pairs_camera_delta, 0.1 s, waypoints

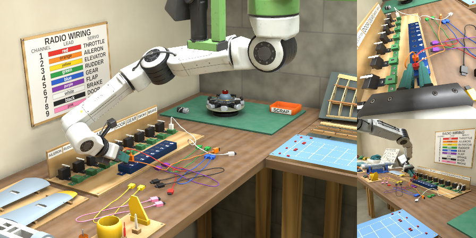R -189 132 1864, 48 32 82, 83 15 -54, 17. Base. Camera 756, -3 -95 -31

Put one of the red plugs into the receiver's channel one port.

position x=+0 y=+7 z=+1 rotation rx=-1.0 ry=+0.0 rz=+0.0 grip=-17 | base forward=+0 left=+0 turn_left=+0.0
